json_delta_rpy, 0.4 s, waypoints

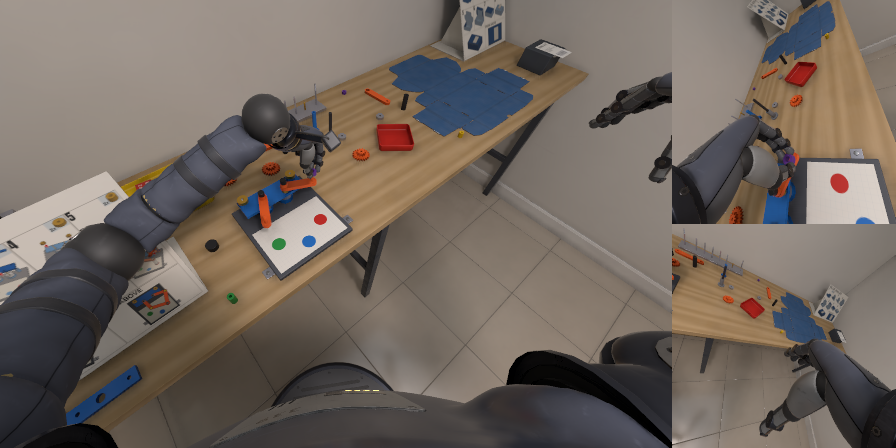R 379 -479 1128, 0 0 -100, 100 0 0, 96, tips 15 -12 123, 21 106 124, 4 106 125, -13 107 122, -28 104 102. L 585 -19 941, 0 0 -100, -87 49 0, 8, tips 15 -33 124, 24 -56 125, 7 -56 126, -10 -43 56, -22 -42 51. Base. Camera 120 -10 1395, 55 -8 -83, -14 -99 0

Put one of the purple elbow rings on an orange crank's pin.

{"right": {"position": {"x": 0.3, "y": 0.0, "z": -0.2}, "thumb": {"thumb_x": 0.0, "thumb_y": 0.1, "thumb_z": 0.0}}, "left": {"position": {"x": 37.4, "y": 0.9, "z": 0.0}, "rotation": {"roll": -0.1, "pitch": -0.3, "yaw": 0.7}, "grip": 0.00, "thumb": {"thumb_x": 1.7, "thumb_y": -14.6, "thumb_z": -4.8}, "index": {"index_x": -1.8, "index_y": 6.9, "index_z": -3.0}, "middle": {"middle_x": -0.5, "middle_y": 7.3, "middle_z": -3.3}, "ring": {"ring_x": -0.1, "ring_y": -0.3, "ring_z": -0.1}, "little": {"little_x": 0.4, "little_y": 0.0, "little_z": 0.0}}}
